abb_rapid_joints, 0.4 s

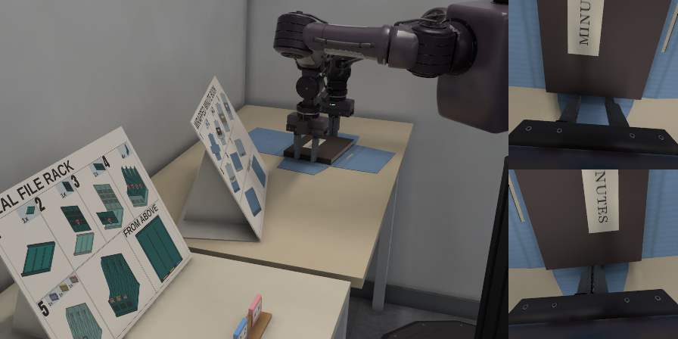R joints 90 -16 -133 32 -63 34 28, 610 12 18, 1 -1 -100, 87 49 0, 2. L joints 93 40 -113 93 -70 1 83, 495 211 18, -1 1 -100, -86 -50 0, 40. Torso joints 650. Base. Camera -880 1313 650, 77 -52 -36, -55 -84 3
T_ROB_R: MoveAbsJ [89.6,-16.1,-133.1,32.2,-63.3,34.1,27.7], vmax, fine, tool0;
T_ROB_R: g_MoveTo 1.9;
T_ROB_L: MoveAbsJ [93.4,39.8,-113.2,92.8,-69.5,1.1,82.8], vmax, fine, tool0;
T_ROB_L: g_MoveTo 40.2;
Set_torso [649.5];
Set_base [0.0,0.0,0.0];

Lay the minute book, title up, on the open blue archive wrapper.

T_ROB_R: MoveAbsJ [89.7,-15.2,-133.1,32.3,-62.9,34.9,26.7], vmax, fine, tool0;
T_ROB_R: g_MoveTo 5.9;
T_ROB_L: MoveAbsJ [93.6,42.0,-113.2,94.6,-69.0,0.8,81.9], vmax, fine, tool0;
T_ROB_L: g_MoveTo 39.9;
